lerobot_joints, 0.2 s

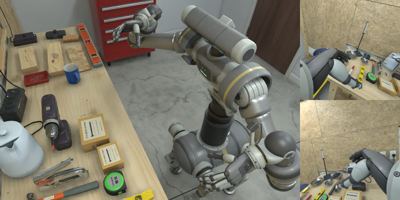R joints 85 49 -18 141 -121 82 -86, 508 -111 409, 43 76 -48, 88 -23 41, 73, tips 13 -4 105, 18 82 106, 3 83 105, -10 83 102, -24 83 88. L joints 13 48 59 135 76 -89 71, 456 398 268, 55 -63 -55, -76 -64 -3, 73, tips 13 4 105, 18 -82 106, 3 -83 105, -11 -83 102, -24 -83 88. Torso joints 205. Camera 734 630 850, -28 -66 -70, -92 39 0
{"right_j1.pos": 84.8, "right_j2.pos": 48.9, "right_j3.pos": -17.9, "right_j4.pos": 141.1, "right_j5.pos": -121.3, "right_j6.pos": 81.5, "right_j7.pos": -85.7, "right_grip.pos": 91, "right_thumb_x.pos": 12.7, "right_thumb_y.pos": -3.7, "right_thumb_z.pos": 104.6, "right_index_x.pos": 17.7, "right_index_y.pos": 81.6, "right_index_z.pos": 105.6, "right_middle_x.pos": 3.4, "right_middle_y.pos": 82.9, "right_middle_z.pos": 105.3, "right_ring_x.pos": -10.5, "right_ring_y.pos": 82.9, "right_ring_z.pos": 102.2, "right_little_x.pos": -23.8, "right_little_y.pos": 83.4, "right_little_z.pos": 88.3, "left_j1.pos": 13.5, "left_j2.pos": 48.5, "left_j3.pos": 59.4, "left_j4.pos": 134.9, "left_j5.pos": 76.5, "left_j6.pos": -89.0, "left_j7.pos": 70.9, "left_grip.pos": 91, "left_thumb_x.pos": 12.8, "left_thumb_y.pos": 3.7, "left_thumb_z.pos": 104.6, "left_index_x.pos": 17.6, "left_index_y.pos": -81.6, "left_index_z.pos": 105.6, "left_middle_x.pos": 3.4, "left_middle_y.pos": -82.8, "left_middle_z.pos": 105.2, "left_ring_x.pos": -10.5, "left_ring_y.pos": -83.2, "left_ring_z.pos": 102.1, "left_little_x.pos": -23.6, "left_little_y.pos": -83.4, "left_little_z.pos": 88.2, "t1.pos": 204.6}

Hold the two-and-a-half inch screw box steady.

{"right_j1.pos": 78.9, "right_j2.pos": 46.3, "right_j3.pos": -23.5, "right_j4.pos": 139.7, "right_j5.pos": -131.2, "right_j6.pos": 74.2, "right_j7.pos": -91.8, "right_grip.pos": 68, "right_thumb_x.pos": 12.7, "right_thumb_y.pos": 7.3, "right_thumb_z.pos": 104.6, "right_index_x.pos": 17.7, "right_index_y.pos": 71.6, "right_index_z.pos": 105.6, "right_middle_x.pos": 3.3, "right_middle_y.pos": 71.9, "right_middle_z.pos": 105.3, "right_ring_x.pos": -10.5, "right_ring_y.pos": 71.9, "right_ring_z.pos": 102.2, "right_little_x.pos": -22.7, "right_little_y.pos": 77.4, "right_little_z.pos": 91.3, "left_j1.pos": 13.6, "left_j2.pos": 47.9, "left_j3.pos": 52.1, "left_j4.pos": 135.4, "left_j5.pos": 74.2, "left_j6.pos": -84.2, "left_j7.pos": 68.3, "left_grip.pos": 68, "left_thumb_x.pos": 12.8, "left_thumb_y.pos": -7.3, "left_thumb_z.pos": 104.6, "left_index_x.pos": 17.7, "left_index_y.pos": -71.6, "left_index_z.pos": 105.6, "left_middle_x.pos": 3.4, "left_middle_y.pos": -71.8, "left_middle_z.pos": 105.2, "left_ring_x.pos": -10.5, "left_ring_y.pos": -72.2, "left_ring_z.pos": 102.1, "left_little_x.pos": -23.6, "left_little_y.pos": -77.4, "left_little_z.pos": 91.2, "t1.pos": 204.4}
